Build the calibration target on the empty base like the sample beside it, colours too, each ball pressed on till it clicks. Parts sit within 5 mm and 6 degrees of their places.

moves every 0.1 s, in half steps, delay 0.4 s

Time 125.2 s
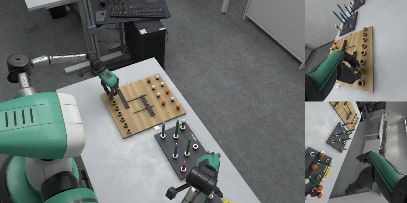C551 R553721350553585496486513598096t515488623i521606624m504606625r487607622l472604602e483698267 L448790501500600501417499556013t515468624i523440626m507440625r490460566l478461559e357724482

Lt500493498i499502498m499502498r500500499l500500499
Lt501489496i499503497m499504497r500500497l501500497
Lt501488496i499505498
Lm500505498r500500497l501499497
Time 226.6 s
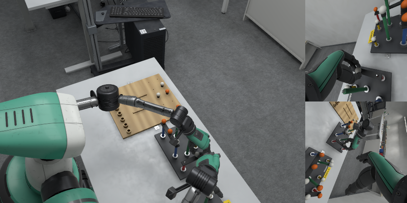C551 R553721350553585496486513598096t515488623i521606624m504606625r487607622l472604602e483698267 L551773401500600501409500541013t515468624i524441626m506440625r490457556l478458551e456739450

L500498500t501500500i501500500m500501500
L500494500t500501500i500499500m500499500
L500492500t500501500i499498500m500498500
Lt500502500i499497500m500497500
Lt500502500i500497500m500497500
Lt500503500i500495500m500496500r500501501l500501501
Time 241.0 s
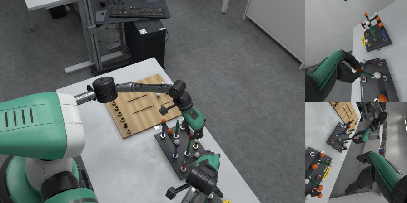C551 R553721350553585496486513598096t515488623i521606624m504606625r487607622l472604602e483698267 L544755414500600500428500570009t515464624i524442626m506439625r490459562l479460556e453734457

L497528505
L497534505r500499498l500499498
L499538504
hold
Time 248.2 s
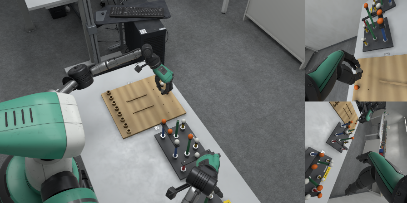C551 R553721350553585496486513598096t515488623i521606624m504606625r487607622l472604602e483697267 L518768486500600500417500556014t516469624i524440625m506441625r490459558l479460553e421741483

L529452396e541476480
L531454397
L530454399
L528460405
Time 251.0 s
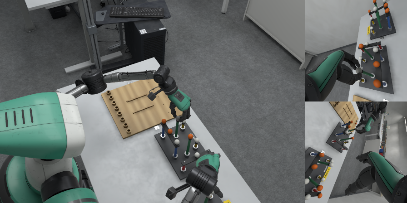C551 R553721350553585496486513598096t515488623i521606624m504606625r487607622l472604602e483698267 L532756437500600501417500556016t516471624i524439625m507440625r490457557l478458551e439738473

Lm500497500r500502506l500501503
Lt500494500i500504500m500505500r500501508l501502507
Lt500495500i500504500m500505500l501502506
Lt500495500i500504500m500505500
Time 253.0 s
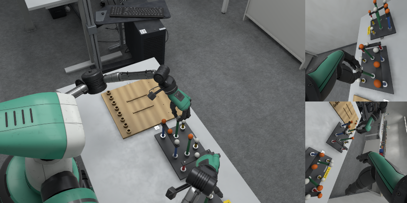C551 R553721350553585496486513598096t515488623i521606624m504606625r487607622l472604602e483698267 L532755437500600501417500556009t515466624i524443625m506440625r490460562l479460556e439738473

L496522502t502480492i498510496m499511494
L498530503t502477491i498511496m500512494r499499499l500499499
L498534503t503476491m500513494l500499499e491508506
L498536503t503476491m500512495r500499499
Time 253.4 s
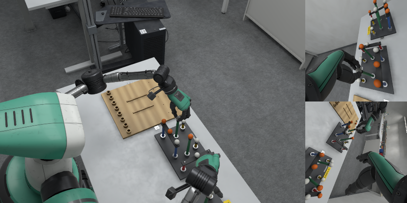C551 R553721350553585496486513598096t515488623i521606624m504606625r487607622l472604602e483697267 L532755437501600501417500556009t515466624i524443625m506441625r490459558l479460553e438738473

L499536504r500499499
hold
hold
hold
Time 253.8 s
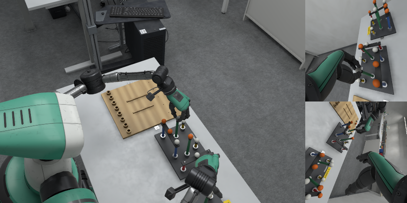C551 R553721349553585496486513598096t515488623i521606624m504606625r487607622l472604602e483697267 L532756437502600500417501556009t515466624i524443625m506441625r490459557l478458551e437738474

hold
L503516502t502483494i498508497m500509496r500499500
L506502502t500495499i499502499m500503499r500499500
L507500500t500501500i500499500m500499500r500501500
L503500500t500501500i500499500m500499500r500501500
Lt500502500i500498500m500498500
L497498500t500502500i500498500m500497500
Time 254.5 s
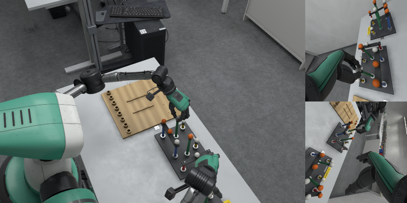C551 R553721349553585496486513598096t515488623i521606624m504606625r487607622l472604602e483698267 L531756437501600500417501556009t515466624i524443625m506441625r490458556l478458551e437738474

L500480500t500506500i500491500m500493500r500500502l500501501
L500456503t500512500i500486500m500488500r500500504l500501504
L500440510500498500500t500510500r500501503l500501503
L497442525500494500500t500506500r500501506l501501505
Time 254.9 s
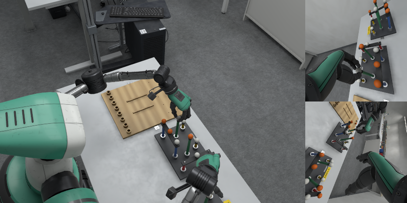C551 R554721350553585496486513598096t515488623i521606624m504606625r487607622l472604602e483698267 L532755437500600501417500556013t515468624i524442625m506440625r490458556l478458551e438737473

L494466550500486500500l500500503
L490494576500478500500r500501504l500500503
L490512598500472500500r500500502l500500502
L490514605500470500500r500500502e463500528
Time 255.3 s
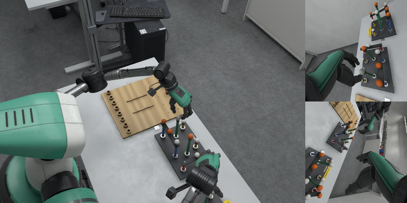C551 R554721350553585496486513598096t515488623i521606624m504606625r487607622l472604602e483697267 L532748438500600501417500556035t515478624i524429625m506428625r490459559l478459554e440734473

L489514610500470500500e462498527
L487514608500470500500
L488518611500470500500l501501501
L489516610500470500500
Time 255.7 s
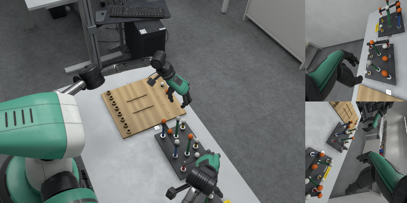C551 R553721350553585496486513598096t515488623i521606624m504606625r487607622l472604602e483698267 L531745452500600501410500544038t515480624i524427625m506427625r490460564l478460558e435733476

L488516611502470501500
L487516608503470500500
L489520602501468498500
L491530594500466500500
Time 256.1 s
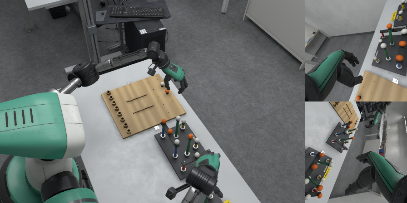C551 R553721350553585496486513598096t515488623i521606624m504606625r487607622l472604602e483698267 L528748474500600500403500524038t515480624i524427625m506427625r490460566l478460559e429733481

L492546577500474500500e489506505
L494566561502484501500e488514504
L494586540
L497602522
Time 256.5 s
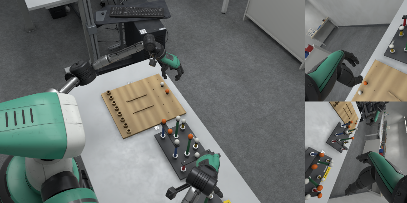C551 R553721350553585496486513598096t515488623i521606624m504606625r487607622l472604602e483698267 L526752496500600500400500503038t515480624i524427625m506427625r490460566l479461559e425733482

L498606510
L498602503
L498582499
L500558497
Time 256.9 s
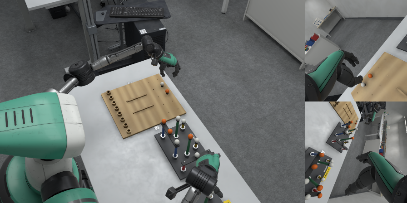C551 R553721350553585496486513598096t515488623i521606624m504606625r487607622l472604602e483698267 L525764509499600500401499489038t515480624i524427625m506427625r490460566l479461559e424736483

L500530500
hold
hold
hold
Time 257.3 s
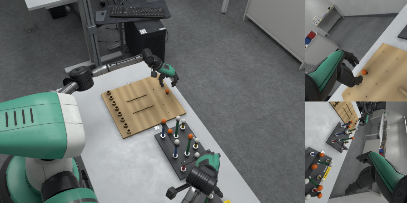C551 R553721350553585496486513598096t515488623i521606624m504606625r487607622l472604602e483698267 L524783510499600500401499490038t515480624i524427625m506427625r490460566l479461559e422744482

hold
L500512497t500498500i499502500m500502500
L500524497501500498500t500495500i499504500m500505500
L500532497
L500526500t500496500i500504500m500505500
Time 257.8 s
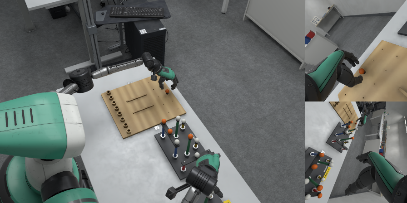C551 R553721350553585496486513598096t515488623i521606624m504606625r487607622l472604602e483698267 L525788510499600500401499490038t515480624i524427625m506427625r490460566l479461559e422746482

L500516500t500496500i500504500m500505500
Li500504500m500505500
Lt500496500i500504500m500505500
Lt500496500i500504500m500505500
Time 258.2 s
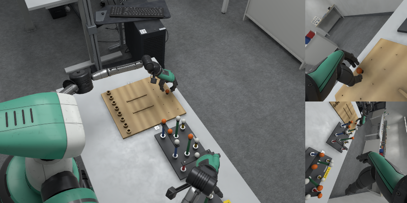C551 R553721350553585496486513598096t515488623i521606624m504606625r487607622l472604602e483698267 L525792510500600501401500490031t515476624i523430625m506431625r490460566l479461559e421748482

Lt500496500i500504500m500505500
Lt500496500i500504500m500505500
Lt500501500i500504500m500499500
Li500504500m500499499
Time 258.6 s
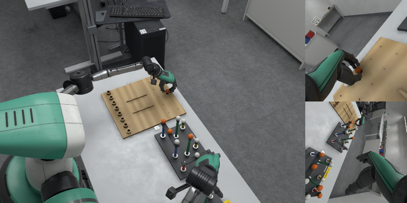C551 R553721350553585496486513598096t515488623i521606624m504606625r487607622l472604602e483698267 L525794510500600501401500490021t515472624i523435625m506437625r490460566l479461559e421748481

Lt500496499i500500499m500503499
Lt500490498i500501499m500506499r500500499l500500499
L500494500m500505499r500500497l500500497
L500486500i499503499m500505498
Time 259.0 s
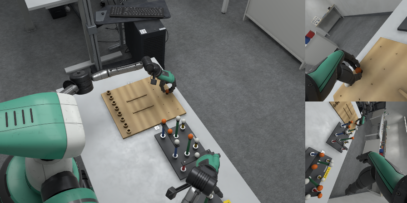C551 R553721350553585496486513598096t515488623i521606624m504606625r487607622l472604602e483698267 L525794510500600501401500490017t515471625i524439625m506439626r490460566l479461559e421748481

L500468500t500492498r500500497l501500497e499482504
L501450496i499504499r500500497l501499498e500476507
L510436475m500505498l501499498e504474505
L521438446r500500497l500500498
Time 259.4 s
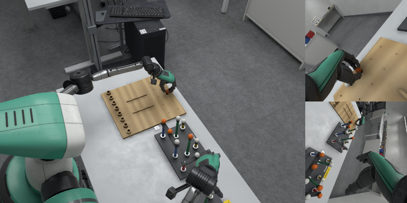C551 R553721350553585496486513598096t515488623i521606624m504606625r487607622l472604602e483698267 L525794510500600501401500490014t516468624i524439625m506440626r490460564l479461558e421748481

L533450418t500492498m500506498l500500498
L537468402r500500497l500500498
L539480396t500491497l500499498
L540482394t500489497m499506497r499499498
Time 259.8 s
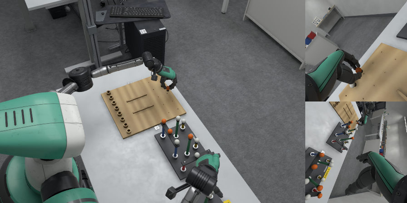C551 R553721350553585496486513598096t515488623i521606624m504606625r487607622l472604602e483698267 L526784507500600501401500490014t516468624i523440625m506440626r490460561l479460555e421744483

L540482394497500500500l500499499e539492479
L542480395l500499499
L541480397i500504499r500499499
L540482394
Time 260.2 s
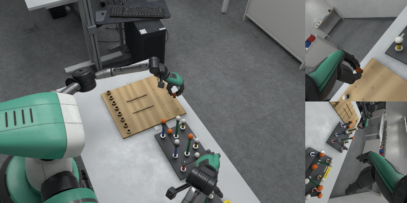C551 R553721350553585496486513598096t515488623i521606624m504606625r487607622l472604602e483697267 L533777488500600501401500489013t516468624i523440625m507441626r491460558l479460552e425743481

L540480394
L540480394m500507497r500498499
L541480397e552482454
L541480397
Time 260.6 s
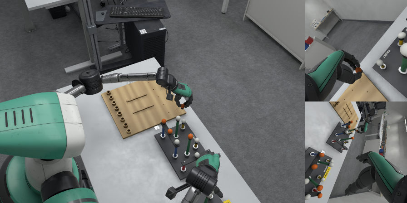C551 R553721350553585496486513598096t515488623i521606624m504606625r487607622l472604602e483697267 L541774469500600500401500489013t516468624i523440625m506441626r490459557l478459551e434742476

L539482396
L540480394
L539480396501500498500
L539480396
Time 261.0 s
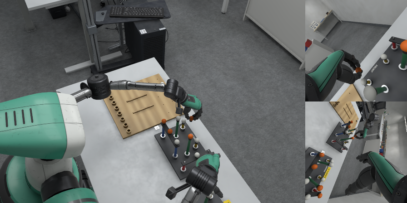C551 R553721350553585496486513598096t515488623i521606624m504606625r487607622l472604602e483698267 L550770445500600500401500489012t516468624i524440625m506441626r490457556l478459551e445740467

L540482398e542468412
L536486403e535458415
L523506436e521468446
L511528471e508490479
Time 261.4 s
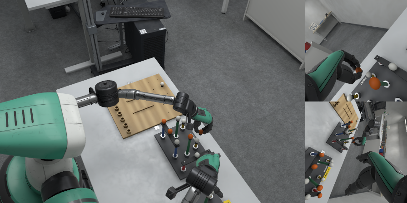C551 R553721350553585496486513598096t515488623i521606624m504606625r487607622l472604602e483698267 L558766424500600500401500489012t516468624i524440625m506441626r490457556l478459551e455736453

L504526498e501500498
hold
hold
L498500499
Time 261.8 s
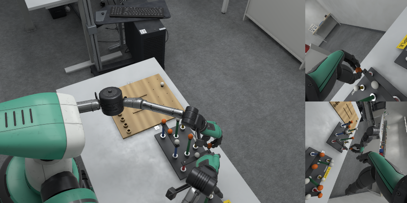C551 R553721349553585496486513598096t515488623i521606624m504606625r487607622l472604602e483697267 L565766408500600501401500489012t516468624i524440625m506441626r490457556l478459551e462729437

hold
L498504499
L498508499
L500514497e502498501
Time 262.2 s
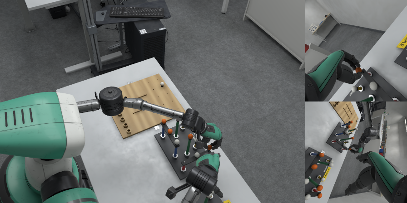C551 R553721350553585496486513598096t515488623i521606624m504606625r487607622l472604602e483697267 L565768408500600500401500489012t516468624i524440625m506441626r490457556l478459551e462729437

L500514497e502494501
L500512500e500496503
L499510502
L499510502t499490497i499503499m500508496
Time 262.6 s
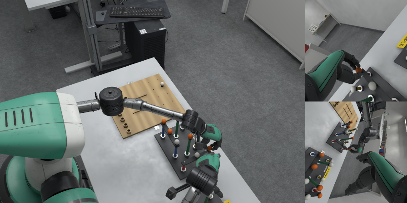C551 R553721350553585496486513598096t515488623i521606624m504606625r487607622l472604602e483697267 L565769407500600500401500489012t516468624i524440625m506441626r490457556l478459551e462730437

hold
L499502502
hold
hold
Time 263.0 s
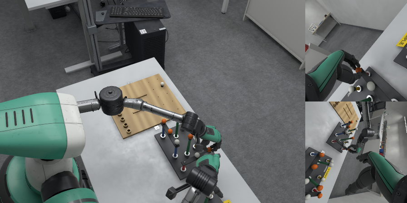C551 R553721350553585496486513598096t515488623i521606624m504606625r487607622l472604602e483698267 L565772407500600501401500489012t516468624i524440625m506441626r490457556l478459551e462729438

L500500500t499492498i499502500m500506498
Lt500497499i500501500m500502499
L500496500t500501500i500499500m500499500
L500496500t500501500m500499500
L500496500t500502500i500498500m500498500
Lt500502500i500497500m500498500
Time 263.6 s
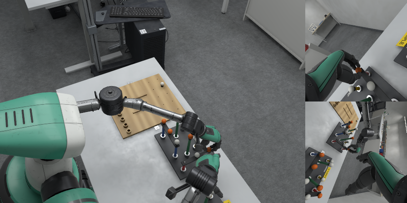C551 R553721350553585496486513598096t515488623i521606624m504606625r487607622l472604602e483698267 L565773408500600500401500489013t516468624i524440625m506441625r490457556l478459551e462730438

Lt500503500i500496500m500496500
Lm500495500r500502504l500500502
Li500498500r500501504l500501503
Lt500494500i500503501m500505500r500502510l501502508
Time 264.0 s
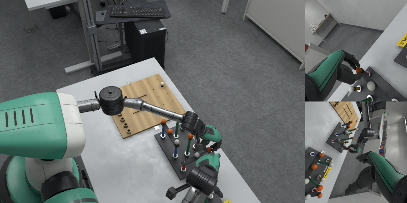C551 R553721350553585496486513598096t515488623i521606624m504606625r487607622l472604602e483698267 L565772408500600500401500489016t516470624i524439625m506440626r490457556l478459551e462729438

Lm500505500l501502507
Li500504500m500506500
Lt499495500i500507500m500506500
Lt499500500m500501500
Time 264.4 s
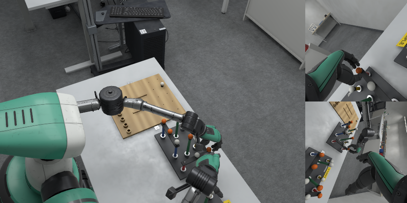C551 R553721350553585496486513598096t515488623i521606624m504606625r487607622l472604602e483698267 L565772408500600500401500489023t515473624i524435625m506434625r490458559l478459553e462729438

Lt500498499i500502499m500502499
Lt501488496i499503498m500505497r500500499l500500499
Lt502480493i498506497m500509496r500500497l500500497
Lt502480493i498508497
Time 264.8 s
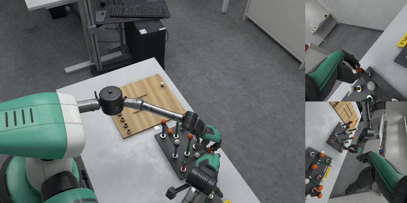C551 R553721350553585496486513598096t515488623i521606624m504606625r487607622l472604602e483698267 L565772408500600500401500489013t515468625i524439626m506440626r490459566l479461560e462729438

Lm499509496r500500497l501500497
Lt502483494r500500497l501499498
Lm499510495r500500497l501499498
L498502499i499509497r500500497l500500498
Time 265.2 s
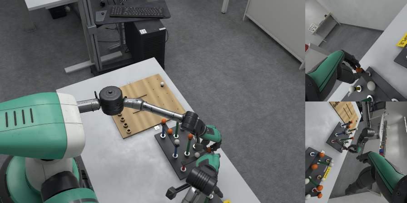C551 R553721350553585496486513598096t515488623i521606624m504606625r487607622l472604602e483698267 L565772408500600500401500489011t515466624i524441625m506441625r490459565l479461558e462729438

L498508499r500500497l500500498
L497516500
L496522499t501480493i498510496m500510495r500499497l500499498
L496528499t502478492i497511496m500511495
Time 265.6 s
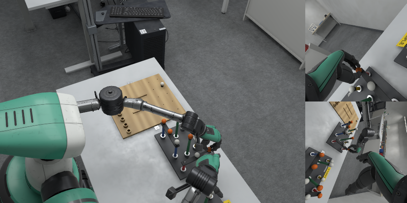C551 R553721350553585496486513598096t515488623i521606624m504606625r487607622l472604602e483698267 L565772408500600500401500489010t516466624i524441625m506441625r490459561l479460555e462729438

L497534500t502475490i497512495m500512494
L499536502r499499499l500499499
L499534502
Lm499513495r499499499
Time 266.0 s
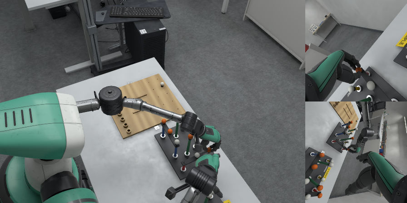C551 R553721349553585496486513598096t515488623i521606624m504606625r487607622l472604602e483698267 L565772407501600500401501489010t516466624i524441625m506441625r490459558l479460553e462730439

hold
hold
hold
L503516502t501485495i498508498m500508497
L506502502t500497500i500501500m500502500
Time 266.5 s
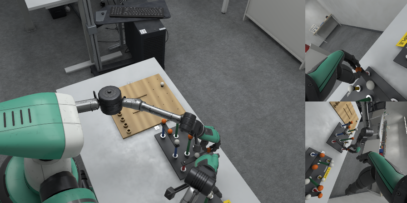C551 R553721349553585496486513598096t515488623i521606624m504606625r487607622l472604602e483698267 L564773407502600500401502489010t516465624i524441625m507440625r490458557l478459551e461731439

L506500502t500501500i500499500m500499500
L502500501t500501500i500499500m500498500
Lt500502500i500498500m500497500
L497498500t500502500i500497500m500497500
L500478500t500508500i500492500m500492500r500501502l500501501
